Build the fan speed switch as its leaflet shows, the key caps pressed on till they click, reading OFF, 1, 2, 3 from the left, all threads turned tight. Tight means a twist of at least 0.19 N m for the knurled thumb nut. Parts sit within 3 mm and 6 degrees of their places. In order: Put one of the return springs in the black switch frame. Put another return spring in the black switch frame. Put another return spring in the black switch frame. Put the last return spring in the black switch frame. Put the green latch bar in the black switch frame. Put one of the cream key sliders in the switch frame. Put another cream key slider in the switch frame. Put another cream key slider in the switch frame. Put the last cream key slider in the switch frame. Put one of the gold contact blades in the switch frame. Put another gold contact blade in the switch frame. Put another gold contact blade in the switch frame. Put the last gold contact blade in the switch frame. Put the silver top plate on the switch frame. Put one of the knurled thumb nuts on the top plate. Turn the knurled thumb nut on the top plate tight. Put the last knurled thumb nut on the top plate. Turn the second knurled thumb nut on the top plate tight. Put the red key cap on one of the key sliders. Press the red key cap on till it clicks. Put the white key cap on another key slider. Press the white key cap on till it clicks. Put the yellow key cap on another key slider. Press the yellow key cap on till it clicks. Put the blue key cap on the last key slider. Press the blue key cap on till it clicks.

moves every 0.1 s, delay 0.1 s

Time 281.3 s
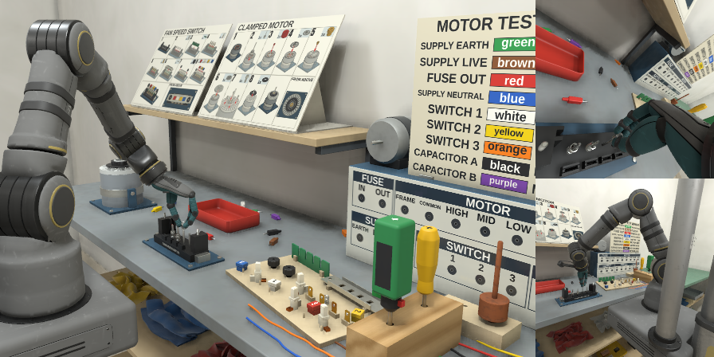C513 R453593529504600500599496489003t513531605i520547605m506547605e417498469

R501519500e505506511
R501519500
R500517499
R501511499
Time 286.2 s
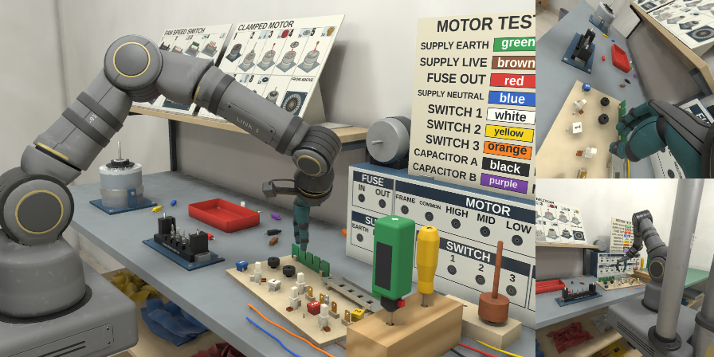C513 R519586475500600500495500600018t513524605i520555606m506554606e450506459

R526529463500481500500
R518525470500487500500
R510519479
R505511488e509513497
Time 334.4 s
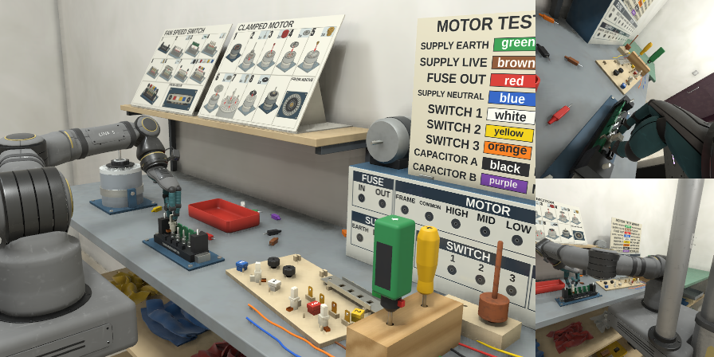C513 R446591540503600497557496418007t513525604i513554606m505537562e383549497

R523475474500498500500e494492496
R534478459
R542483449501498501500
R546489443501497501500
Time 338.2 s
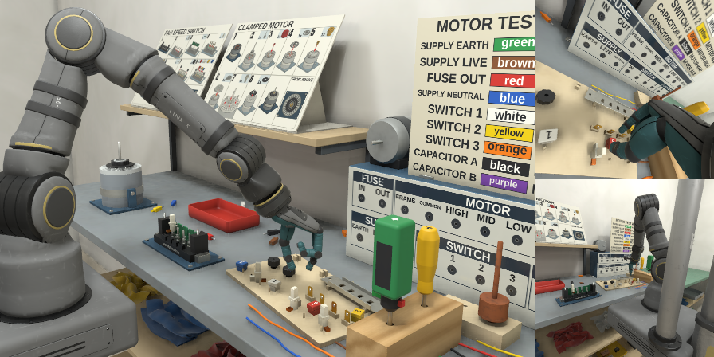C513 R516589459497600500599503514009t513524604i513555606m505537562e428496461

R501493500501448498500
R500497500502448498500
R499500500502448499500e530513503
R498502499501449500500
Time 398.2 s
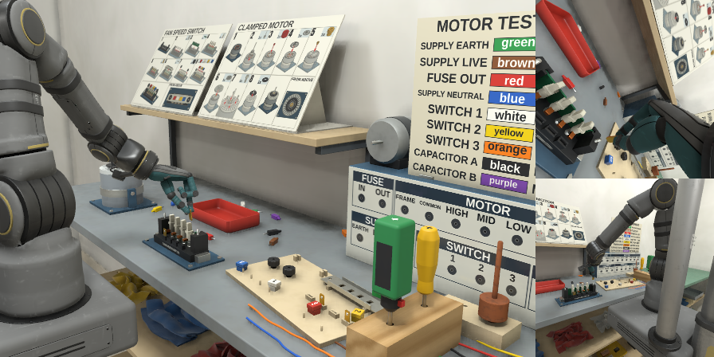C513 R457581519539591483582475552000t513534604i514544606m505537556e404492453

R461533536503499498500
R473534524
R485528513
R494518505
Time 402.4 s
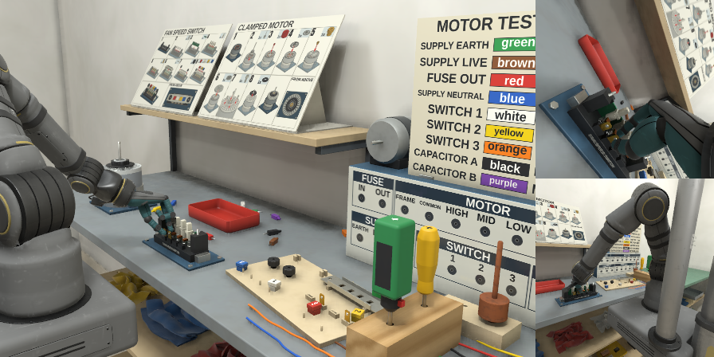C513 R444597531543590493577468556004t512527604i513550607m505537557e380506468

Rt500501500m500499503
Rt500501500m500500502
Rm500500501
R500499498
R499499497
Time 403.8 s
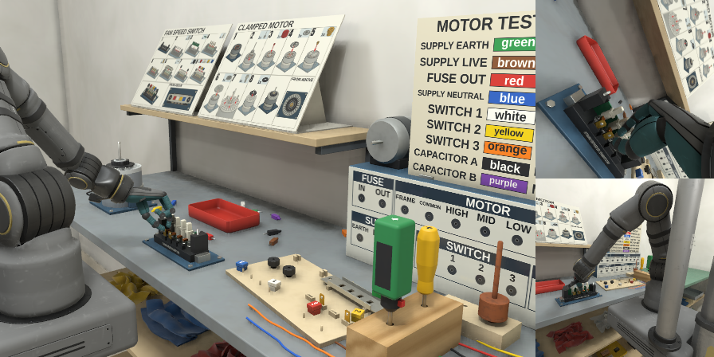C513 R443594529542590492577469556000t513531603i514548604m505537562e383503465

R540478456492504508500t500498501i500502501m500500501
R548485451492504509500t500502500i499499500m500500501
R551491449492504509500t500498501i498503501m500500497
R553496449492504508500m499500500
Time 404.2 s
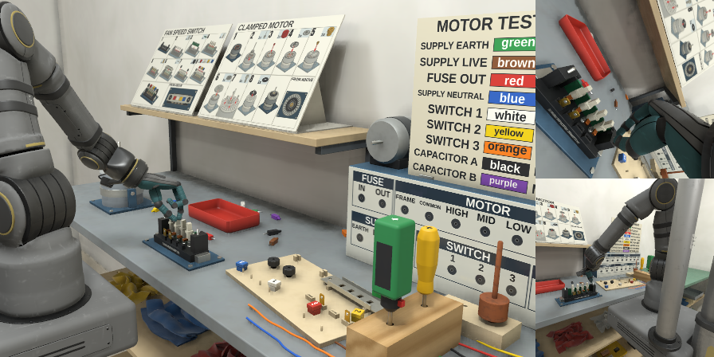C513 R454585517534593484581480555000t513533603i515546604m505537562e402492453

R554499449492503507500t499495501i499504501m500500501e582507444
R555500449494503505500i499503501e561513444
R555501449495502504500e541515447
R556502450496502503500e523514453
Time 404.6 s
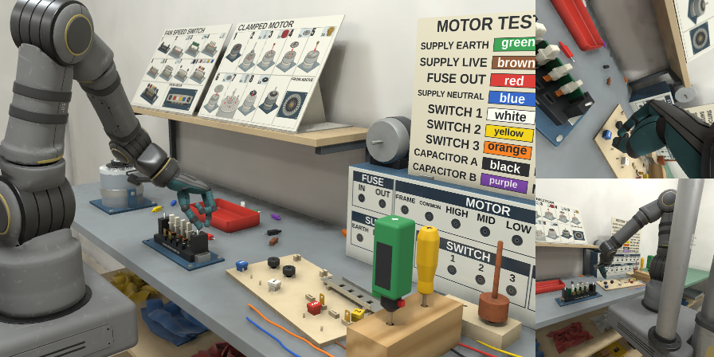C513 R470585500525593475584491553000t513531604i513549605m505537562e429492436

R556503450496502503500e512512460
R556504450497502503500e506511467
R556505450e504510472
R556506450498501501500e505510477
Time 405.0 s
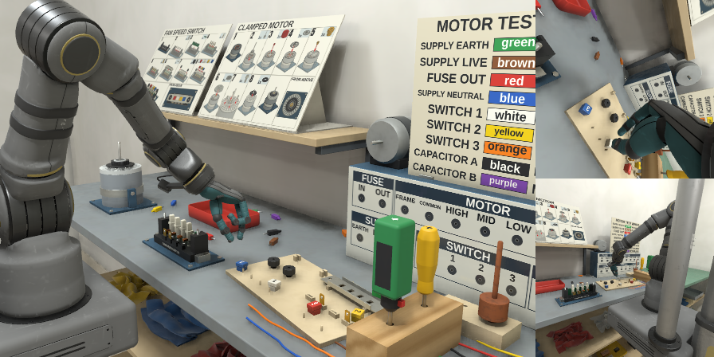C513 R488585484521593471586497551001t513529604i513549605m506537562e435496422

R556508450498501501500e508511479
R557509450
R557511451
R556512451499500500500
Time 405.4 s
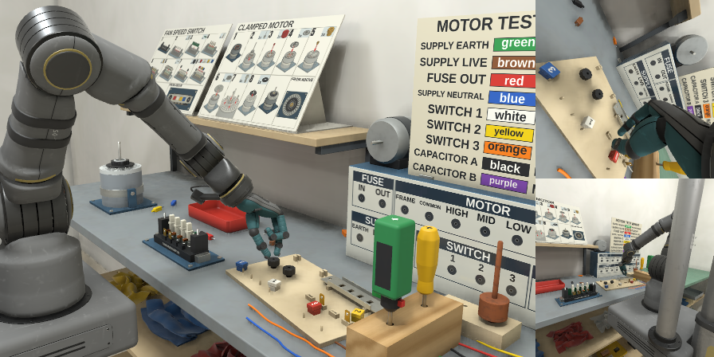C513 R506588469519593469586499550001t513529604i513549605m506537562e437500415

R555514452
R552515454
R548515458
R537513467
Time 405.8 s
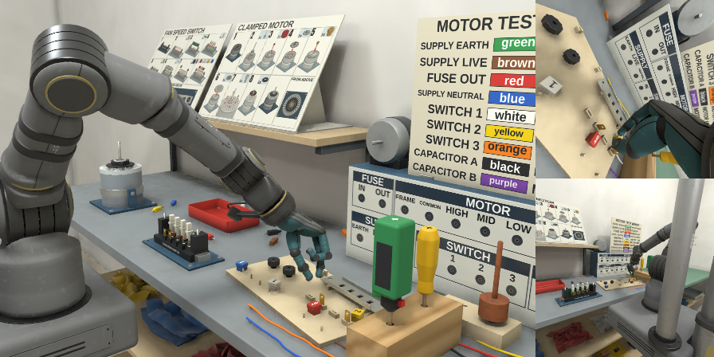C513 R523592453518593468586500550001t513529604i513549605m506537562e443506408

R527510476
R515506487
hold
hold
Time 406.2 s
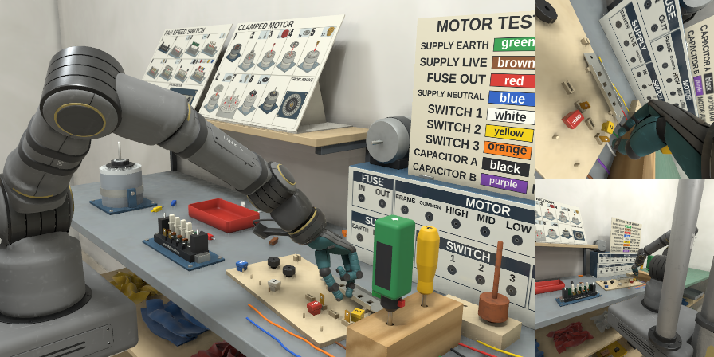C513 R533595444519593468586500550001t513529604i513549605m506537562e447512405

hold
hold
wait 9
R500506501
R500512501
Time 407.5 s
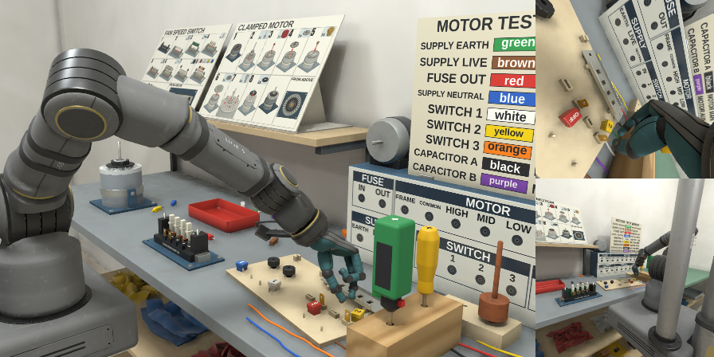C513 R534596444519593468586500550001t513529604i513549605m506537562e448512404

R501518500
R501519500
R501514501
R500508501
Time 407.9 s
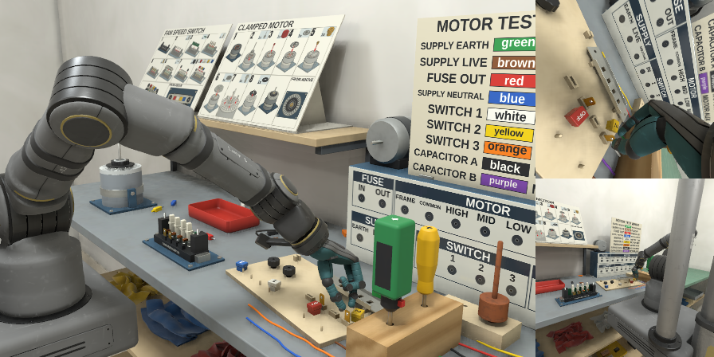C513 R534600444519593468586500550001t513529604i513549605m506537562e450515403

hold
hold
hold
Rt500502500i500498500
Rt500504500i500496500
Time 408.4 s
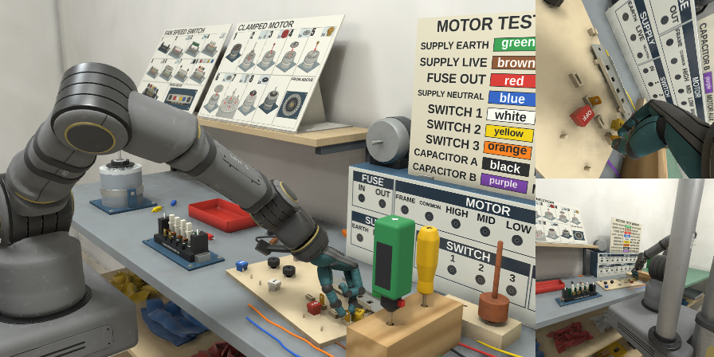C513 R534602444519593468586500550001t513529604i513549605m506537562e451516403

hold
Rt500504500i500496500
Rt500504500i501496500
hold
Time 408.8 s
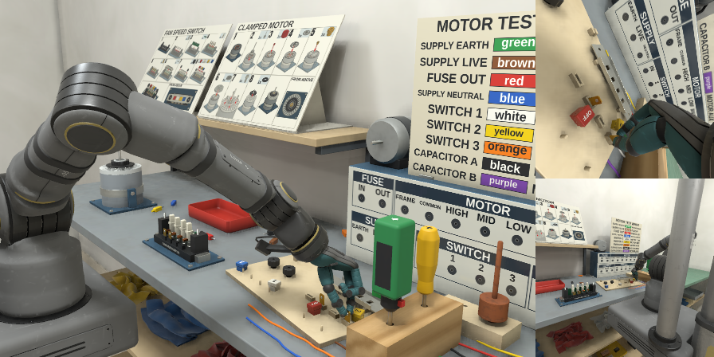C513 R534602444519593468586500550000t513533604i514546605m506537562e451516403

Rt501502499i501496498
Rt501504498i501494497m500500497
R500499500
R500495500t500506498
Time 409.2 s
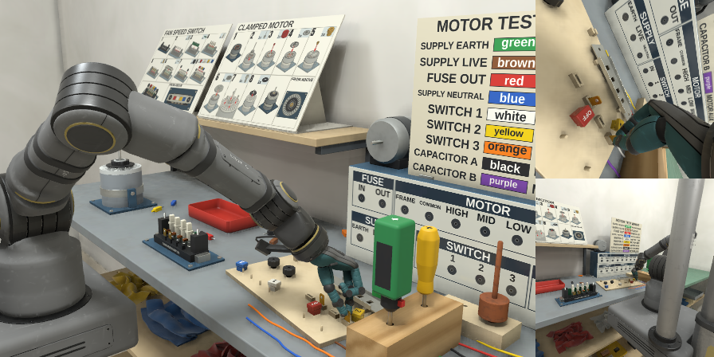C513 R534602444519593468586500550000t513534604i514544605m506537561e451516403

R499489501i500495499m500500497
R494482506
R487478513500500499500
R476473524501500498500
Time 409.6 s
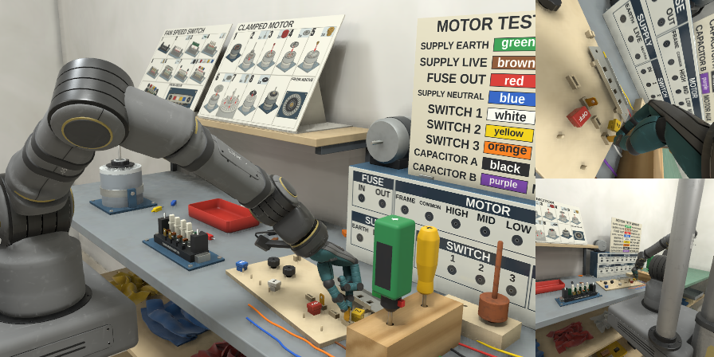C513 R533599444519593468586500550000t512534604i514545606m506537557e449514404

R467469532502500498500
R460468539502500497500e472469518
R456469543503499497500e470470521
R454473545503499497500t501505499i501494498m500500499e470473521
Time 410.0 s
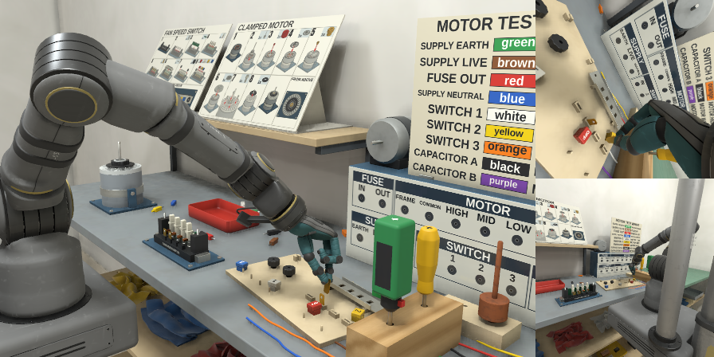C513 R524590453521593470586497550000t512535604i514544606m506537557e442506407

R452475545503499497500e471479517
R451478546503499496500e476484513
R451480547503499496500e482489509
R451482547504499496500e488492508
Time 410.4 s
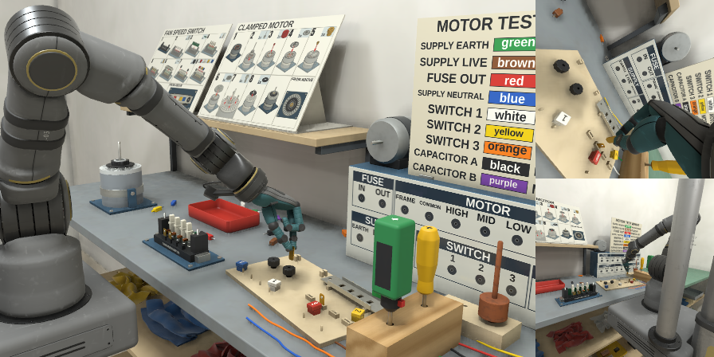C513 R509581468526593473585491551000t512535604i514544606m506537556e433499413

R450484548504498496500e493494509
R450486548504498496500e496494513
R449489548504499496500e498492520
R449492548504499496500e496490529
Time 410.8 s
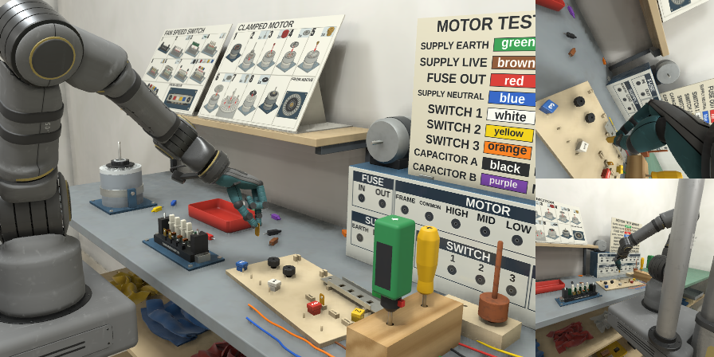C513 R494576483531592477584485552000t512535604i514544606m506537556e430496416

R449496548504499496500e492488537
R449500549504499496500e485487546
R449504549503499496500
R449510548503498496500
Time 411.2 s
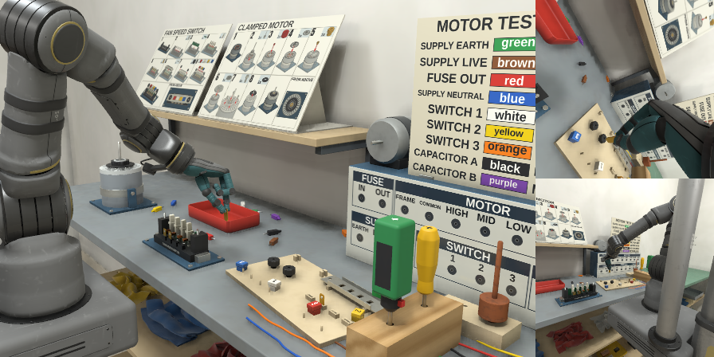C513 R478574499535592481583479552000t512535604i514544606m506537556e428493427

R450516547503498496500
R451524544503499497500
R454531542503499497500t502505499
R459537536
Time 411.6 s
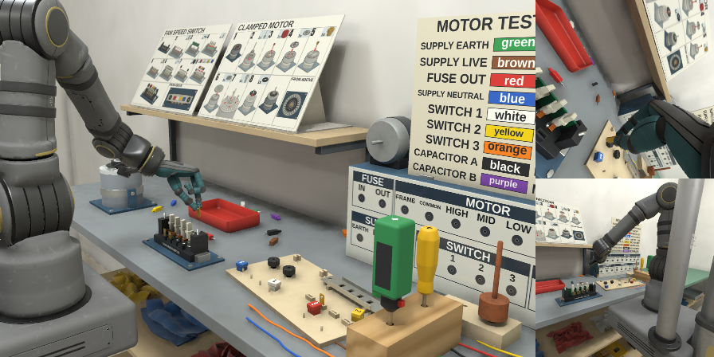C513 R462578514540590484581473552000t512535604i514544606m506537556e414490447

R466539530502499499500
R476534521
R485526513
R492516506
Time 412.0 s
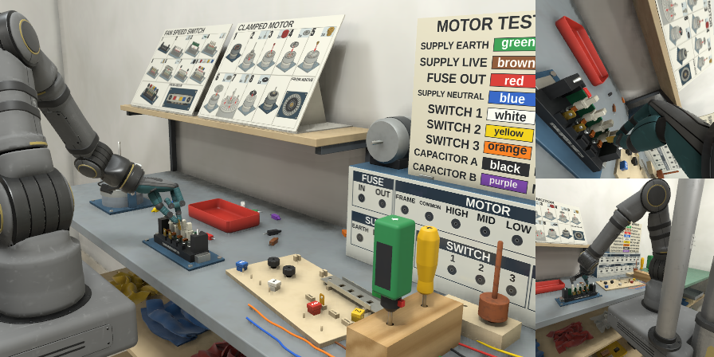C513 R450590524542590487580470552000t513535605i514544606m506537556e396497463

hold
hold
hold
R501500500
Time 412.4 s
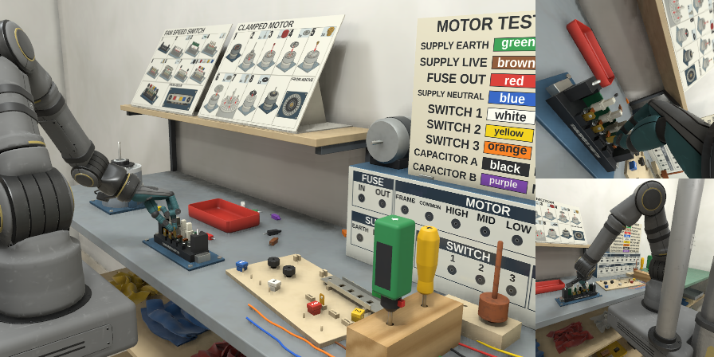C513 R448594526542590487580470552000t513535605i514544606m506537556e393499467

hold
hold
hold
hold
hold
R502500499
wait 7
R501501499501500499500
R501502499502499498500e492503501
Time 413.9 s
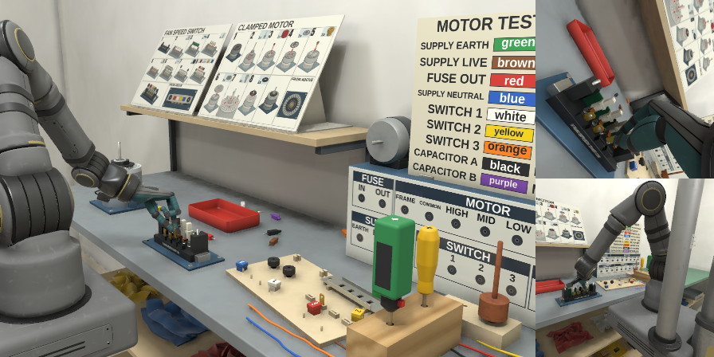C513 R448594526542590487580470552000t513535605i514544606m506537556e393499467

R500504499503499498500
R500504499504499498500
R500505499
R501505499
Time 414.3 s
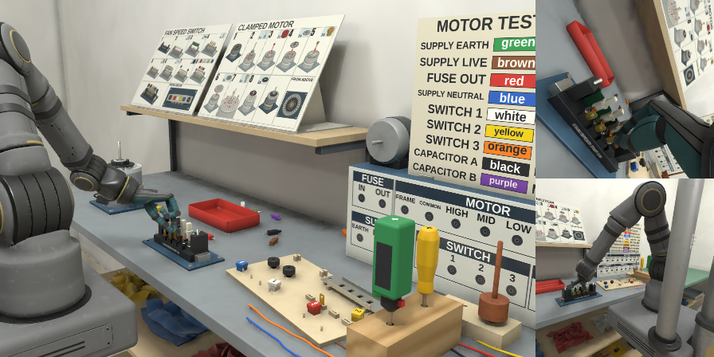C513 R448595526544589490579467552000t513535605i514544606m506537556e390501467

R501505499
R501505500
hold
hold
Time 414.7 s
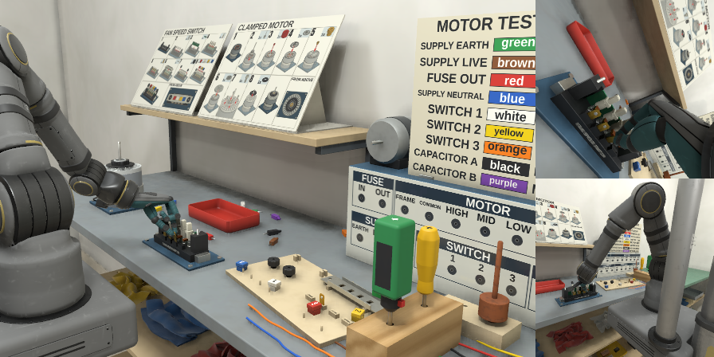C513 R448597526545589491578466552000t513535605i514544606m506537556e389502468

hold
hold
Rt502504498i501496498
Rt500501500i500498500
Rt500499500i500501500
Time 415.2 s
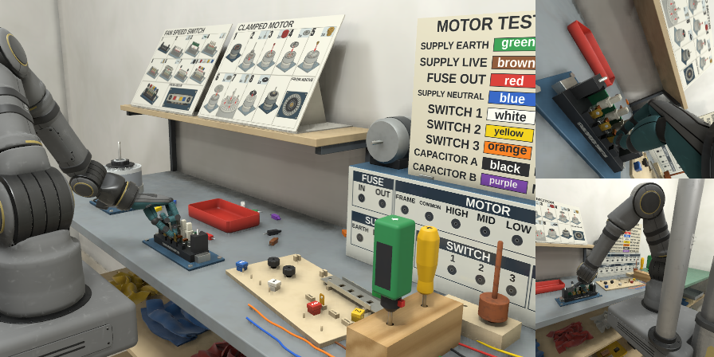C513 R448597526544589491578466552000t513535604i514545606m506537556e389502469

Rt500499500i500501500
Rt500498500i500502500
Rt500497500i499502500
Rt500494500i499505500m500500501
